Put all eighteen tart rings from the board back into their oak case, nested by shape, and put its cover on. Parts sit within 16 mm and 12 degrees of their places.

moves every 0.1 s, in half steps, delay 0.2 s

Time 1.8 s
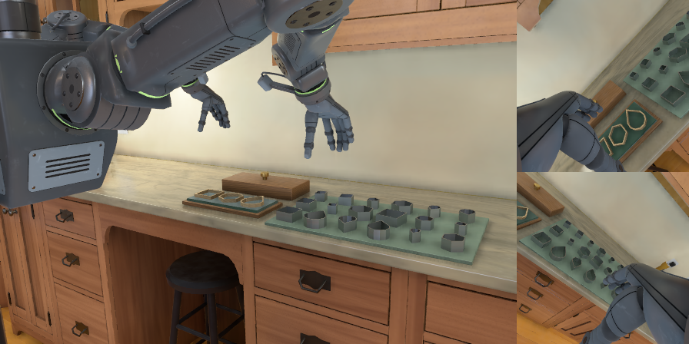C512 R526531451500600500565500576081t513490603i518589604m503590605r489590602l476588586e505471359 L467528539500600500435500424081t513510603i518411604m503410605r489410602l476412586e378465532

hold
Rr500496501
Ri501500500m501500500r500476499l501487505
Ri502500500r501449481l504461502
Rm502500500r502450459l506447481
Rr503470456l505459462 L497498500
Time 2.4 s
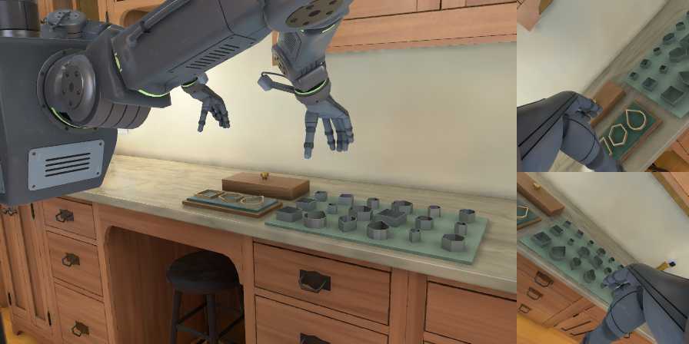C512 R526531451500600500565500576081t513490603i518589604m503590605r489583603l477585587e505471359 L467528539500600500435500424081t513510603i518411604m503410605r489410602l476412586e378465532

Rl503483464
Rl501498482
Rr500501497
Rr500500498l501500498 L488500502500498500500
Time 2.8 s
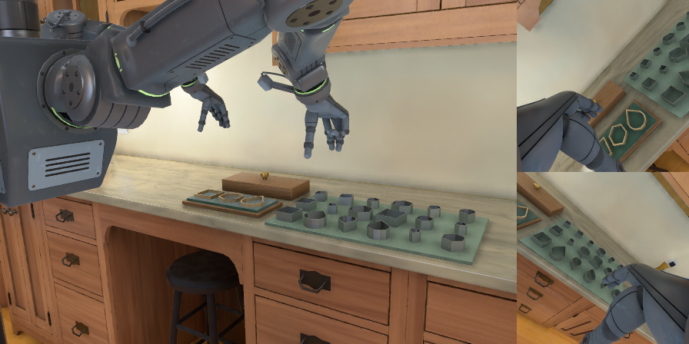C512 R526531451500600500565500576081t513490603i520589604m505590605r492534559l482532557e505471359 L467528539500600500435500424081t513510603i518411604m503410605r489410602l476412586e378465532

Rr500500499 L469502510500494500500
L441506520500490500500
Rl500500499 L407512532500484500500
L383516540500480500500e401512512
